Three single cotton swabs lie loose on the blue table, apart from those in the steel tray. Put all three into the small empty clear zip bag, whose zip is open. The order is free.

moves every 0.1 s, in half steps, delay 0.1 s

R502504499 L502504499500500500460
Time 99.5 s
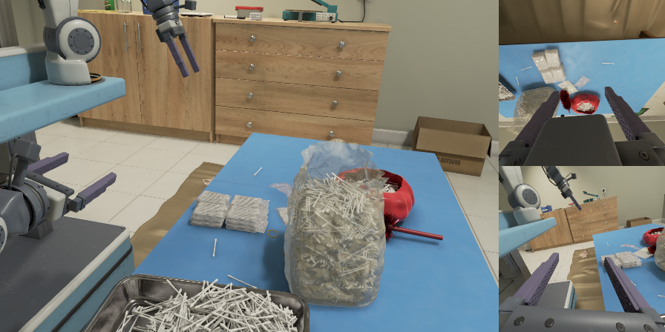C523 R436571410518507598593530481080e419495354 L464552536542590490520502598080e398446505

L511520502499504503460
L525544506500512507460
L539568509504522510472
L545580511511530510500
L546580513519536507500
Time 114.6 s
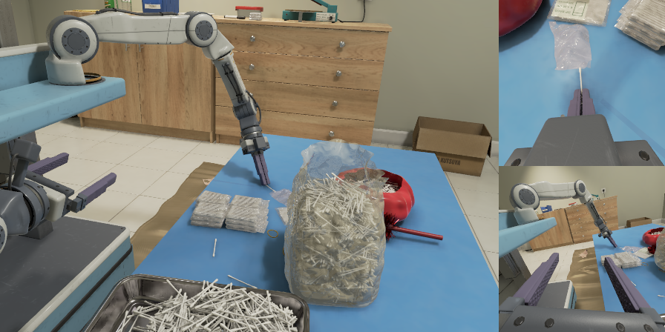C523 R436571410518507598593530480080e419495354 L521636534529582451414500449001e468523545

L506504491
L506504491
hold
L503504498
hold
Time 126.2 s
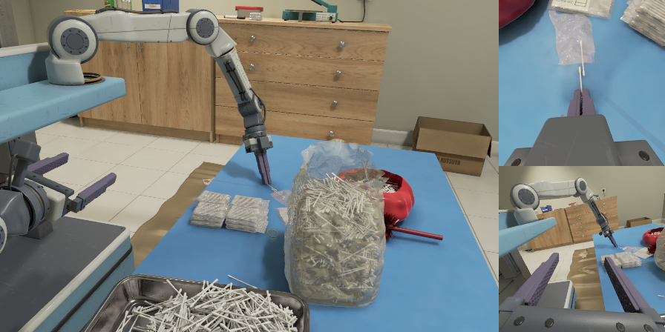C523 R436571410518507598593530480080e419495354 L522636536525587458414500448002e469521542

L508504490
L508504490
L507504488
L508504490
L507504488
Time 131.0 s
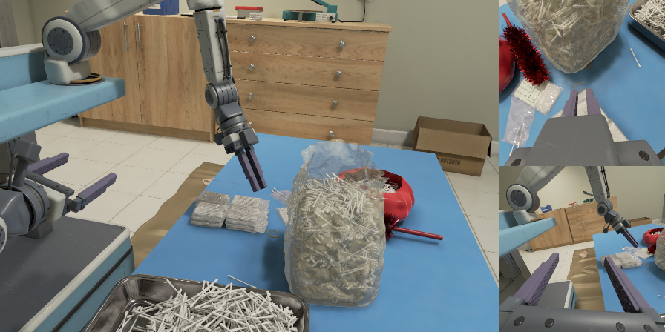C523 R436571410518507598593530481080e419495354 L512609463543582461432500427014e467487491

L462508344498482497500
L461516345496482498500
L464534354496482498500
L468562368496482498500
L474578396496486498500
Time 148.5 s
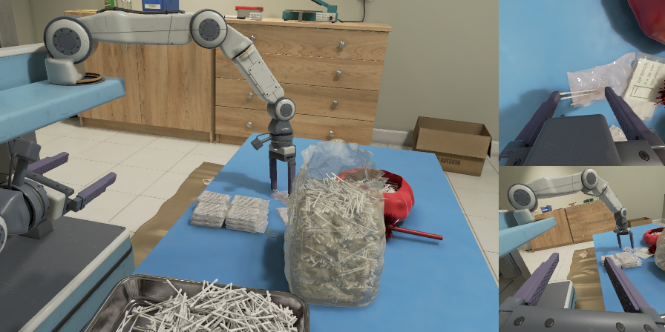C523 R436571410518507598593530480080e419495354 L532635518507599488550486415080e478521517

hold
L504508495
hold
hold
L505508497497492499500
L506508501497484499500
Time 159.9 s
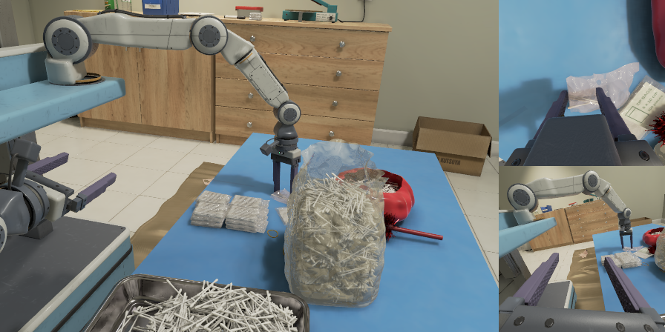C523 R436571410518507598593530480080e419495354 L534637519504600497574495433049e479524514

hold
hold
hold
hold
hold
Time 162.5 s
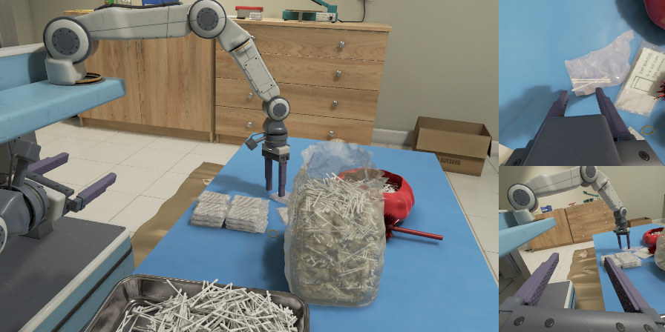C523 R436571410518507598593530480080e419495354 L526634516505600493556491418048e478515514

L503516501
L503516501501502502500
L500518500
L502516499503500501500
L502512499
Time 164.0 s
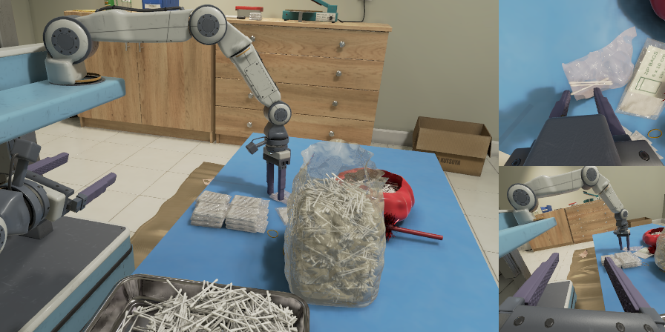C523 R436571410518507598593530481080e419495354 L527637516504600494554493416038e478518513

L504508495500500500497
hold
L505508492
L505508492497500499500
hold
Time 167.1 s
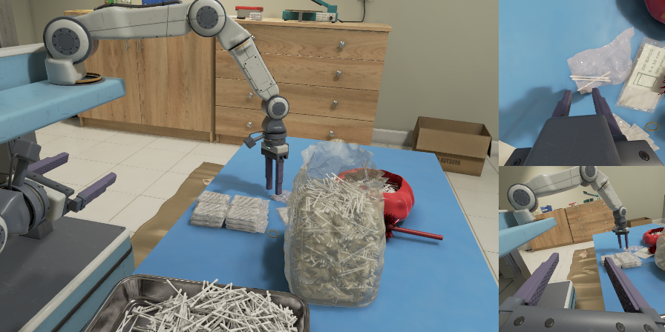C523 R436571410518507598593530481080e419495354 L525632517504600494554492416035e477513514

hold
L503498498500498500540
L506494494500494500540
L513494487500486500524
L520500483500478500500
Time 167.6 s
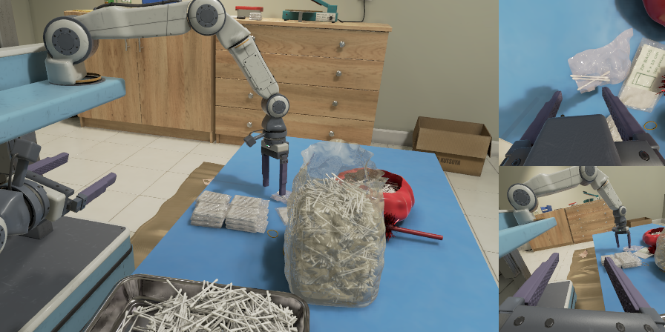C523 R436571410518507598593530480080e419495354 L525631516504600494556492417078e477512514

L525504479500474500500
L524508478500474500500
L520510483500480500500
L513512487500486500500
L508516495
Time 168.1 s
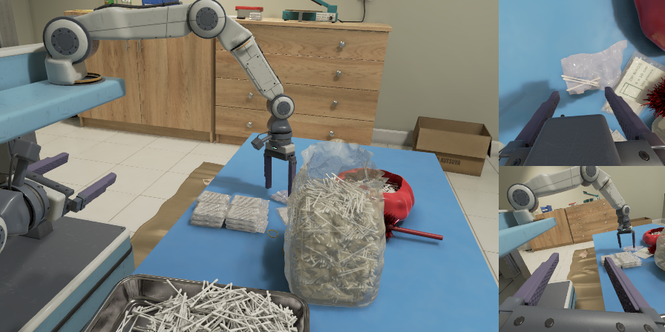C523 R436571410518507598593530480080e419495354 L530632512505600494569492428080e478515511

L503520498
L503522501501500502500
L502522499
L502522499
L502522499
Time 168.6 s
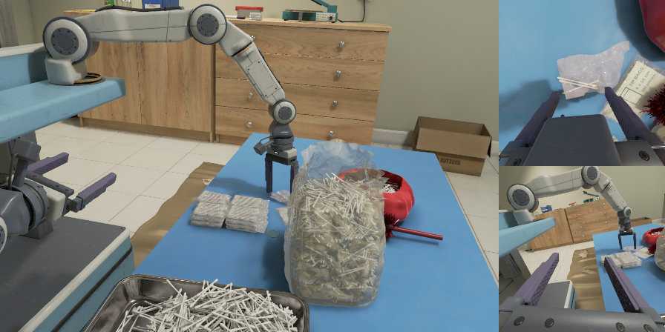C523 R436571410518507598593530480080e419495354 L530635512505600495570493429080e479519510

hold
hold
hold
L503508501500500500500
L503508501500500500497
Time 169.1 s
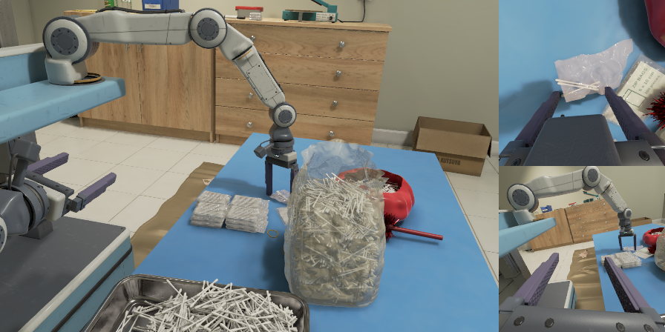C523 R436571410518507598593530480080e419495354 L530636512504600495571494429080e479520510

hold
L503508498499500498497
L503508498499502498500
L505508497499502498497
hold
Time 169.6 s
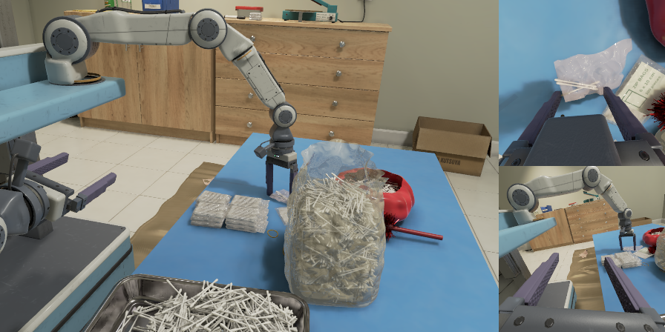C523 R436571410518507598593530481080e419495354 L530636512504600496571494429072e479520510

hold
hold
L507508496
L507508496499502498500
hold
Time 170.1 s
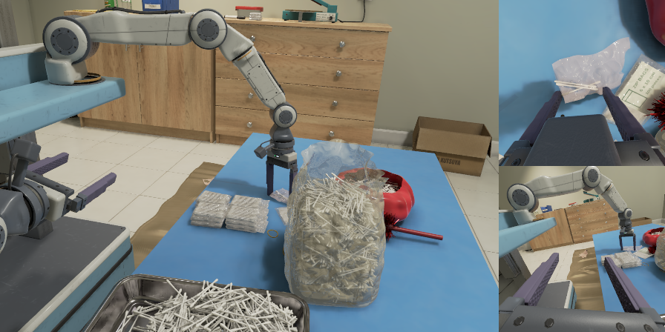C523 R436571410518507598593530481080e419495354 L530637512504600496570495429073e479521510

hold
hold
hold
hold
hold
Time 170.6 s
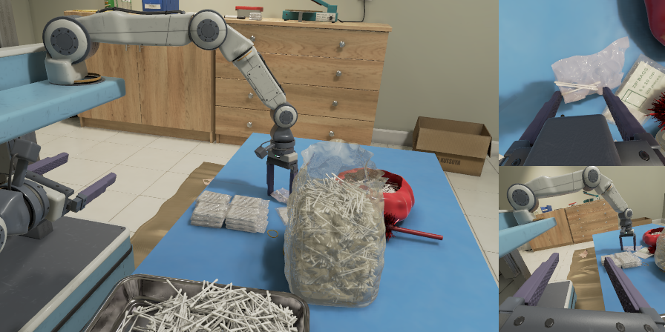C523 R436571410518507598593530480080e419495354 L530637512503600496570495429072e479521510

L503504498
L503500501
L501494502497500499497
L498488504497500499490
L499482503
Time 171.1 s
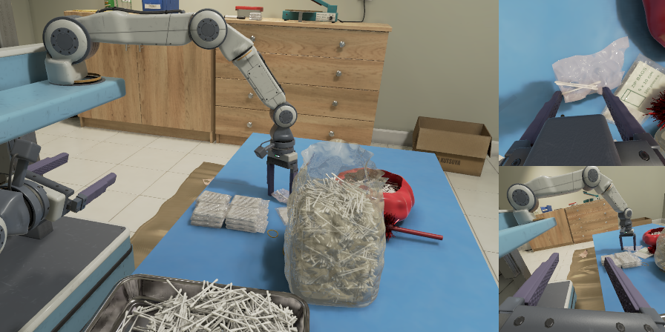C523 R436571410518507598593530480080e419495354 L530636512504600496570494429062e479519510

L499480503500500500510
L499478503
L499478503
hold
L500496500
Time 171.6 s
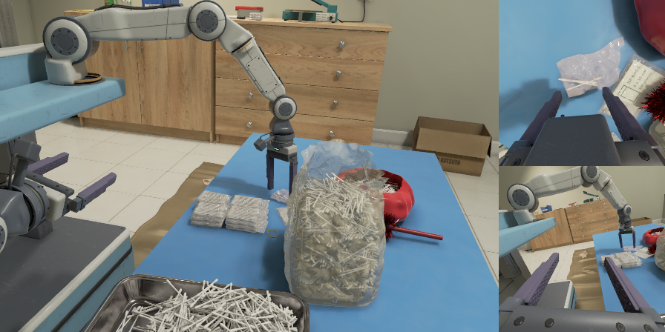C523 R436571410518507598593530481080e419495354 L530631512504600495570494429072e478514511

hold
hold
hold
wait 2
L508506512500496500494
L513508525500492500500
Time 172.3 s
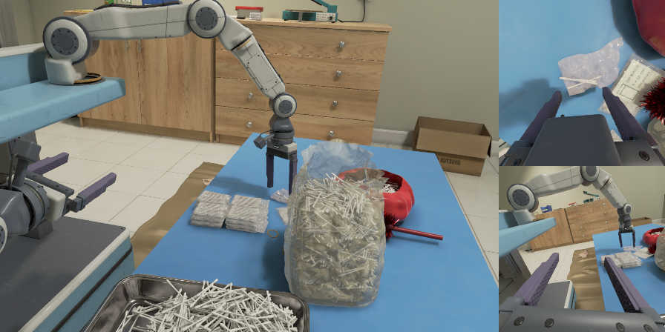C523 R436571410518507598593530481080e419495354 L530630512504600495570494429070e478514511

L518508536499488498500
L516510537499486498500
L514514529500488500500
L510518520
L506520510
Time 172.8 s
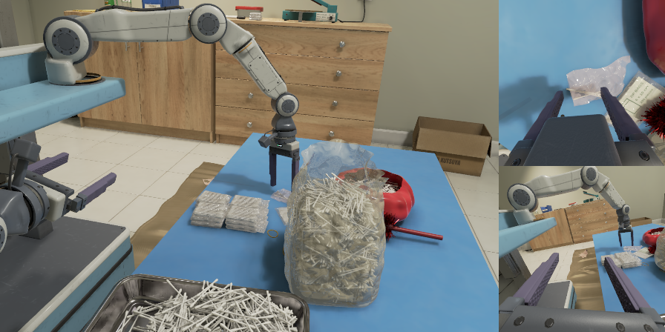C523 R436571410518507598593530480080e419495354 L533632519505600495576493435066e478518515

L503522505
L503522501
L502522499
L502522499
L502522499501500502500
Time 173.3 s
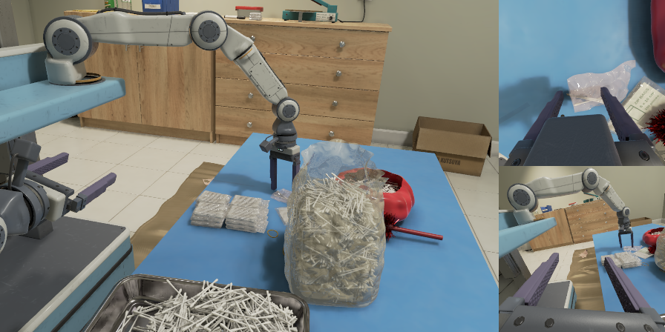C523 R436571410518507598593530480080e419495354 L533636520505600496576493435066e478522515

hold
hold
hold
hold
L502508499500500500497
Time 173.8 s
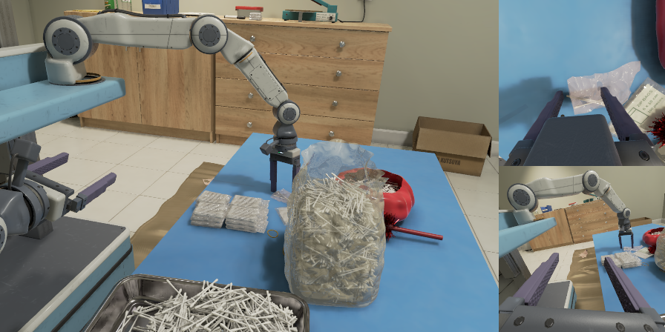C523 R436571410518507598593530481080e419495354 L533637520504600496576495435066e479524515

hold
L503508498499498498497
L505508497
L507508496499498498497
L506508494499498498500
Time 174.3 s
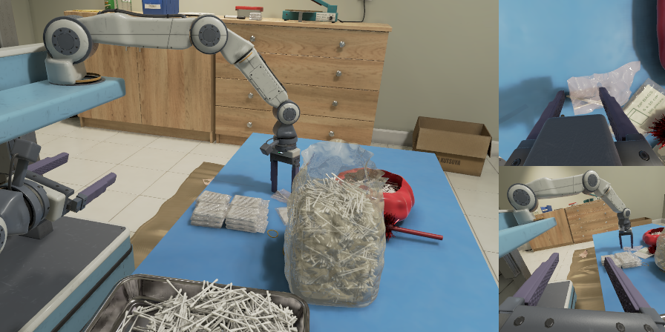C523 R436571410518507598593530481080e419495354 L533637520504600497577495436058e479524515

L506508494499498498497
L506508494
L506508494
L506508494497498499500
hold
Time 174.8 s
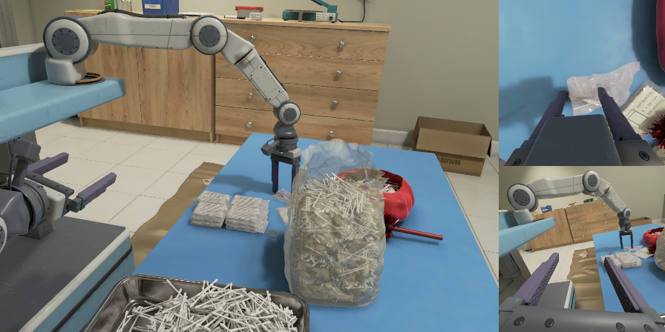C523 R436571410518507598593530480080e419495354 L534637519504600497577495437056e479524514

hold
hold
hold
hold
hold
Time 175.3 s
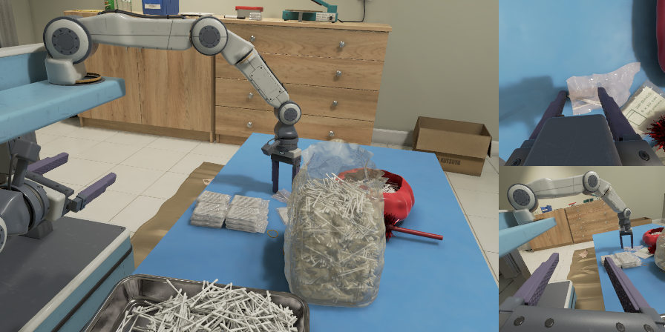C523 R436571410518507598593530480080e419495354 L534637519504600497578495437056e479525514

hold
hold
L504506495
L504506495498500497497
L506508494
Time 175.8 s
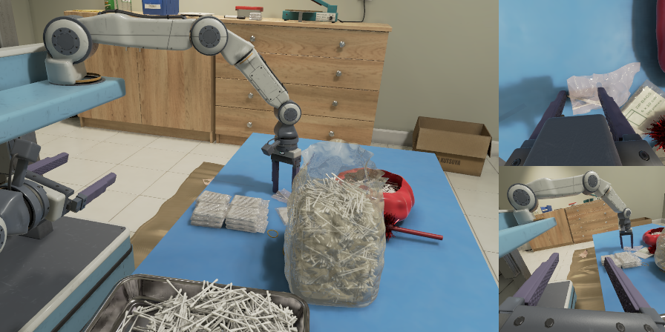C523 R436571410518507598593530480080e419495354 L534637519504600497577495437054e479524514

L506508494499498498497
hold
L506508494499498498497
hold
L506508494497498499500
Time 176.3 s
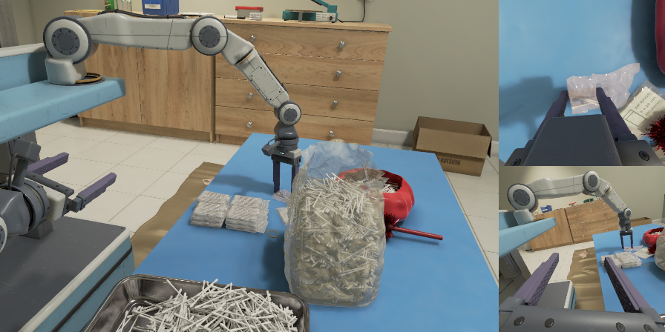C523 R436571410518507598593530481080e419495354 L534637519504600497578495438050e479524514

hold
L506508494
L506508494499498498500
hold
hold
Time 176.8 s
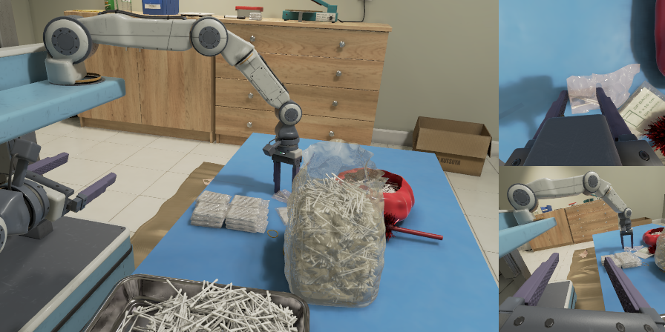C523 R436571410518507598593530480080e419495354 L534637519504600497579495439050e479525514

hold
hold
hold
hold
hold
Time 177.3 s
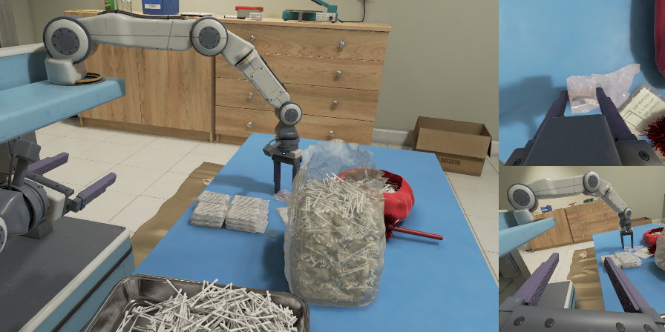C523 R436571410518507598593530480080e419495354 L534637519504600497579495439050e479525514

L501504497
L499502498
L497496499
L499490503
L499482503
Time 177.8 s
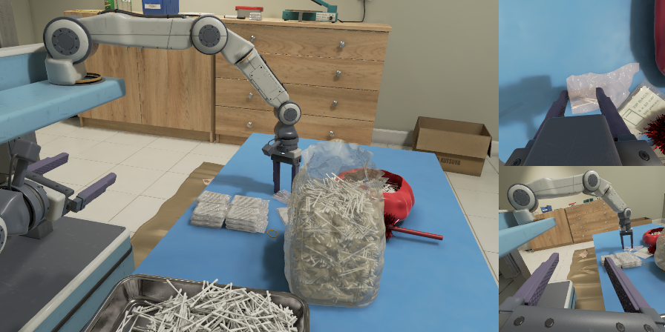C523 R436571410518507598593530480080e419495354 L534636518505600496579494439049e479523514

L499480503
L499476503
L498478501
L498486501
hold
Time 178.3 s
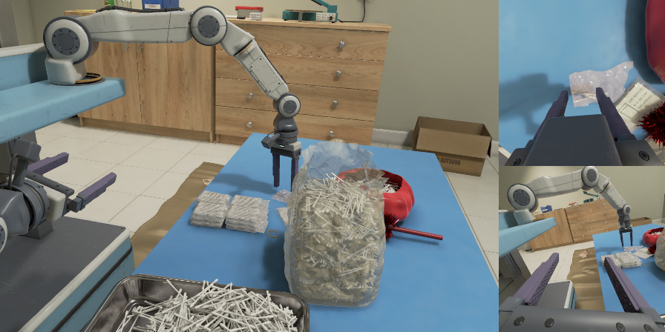C523 R436571410518507598593530481080e419495354 L533630519505600496579494439049e478518514

hold
hold
L503478501500500500531
L500452500
L485424498
L461416494
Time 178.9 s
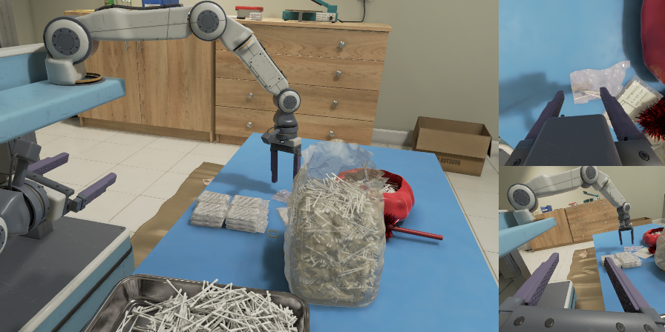C523 R436571410518507598593530481080e419495354 L533625519505600496579494439080e477511514

L437420490
L423434490
L424452492
L439466494
L462482496
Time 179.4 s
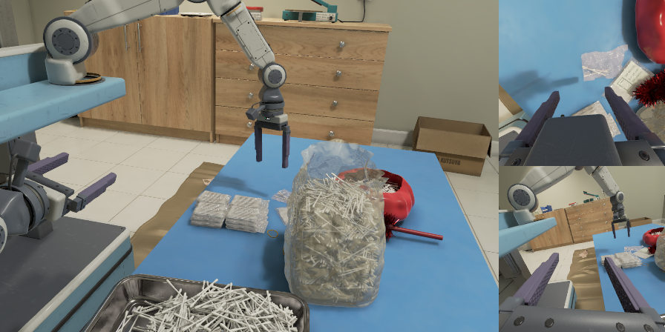C523 R436571410518507598593530481080e419495354 L519610517506600496579493439080e469490513

hold
hold
hold
hold
hold
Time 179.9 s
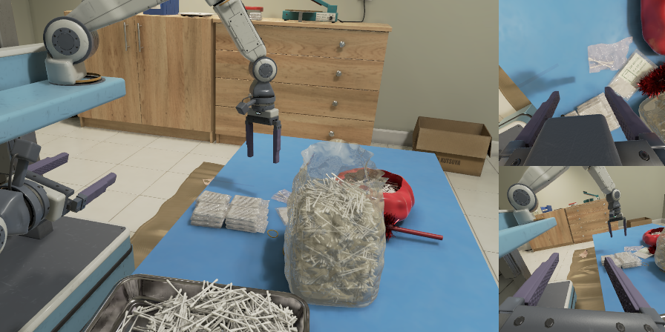C523 R436571410518507598593530481080e419495354 L516608517505600496579494439080e468488513

hold
hold
hold
hold
hold
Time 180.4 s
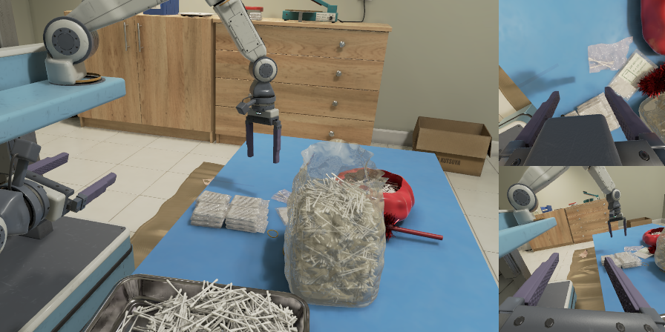C523 R436571410518507598593530480080e419495354 L516608517505600496579494439080e468488513

done
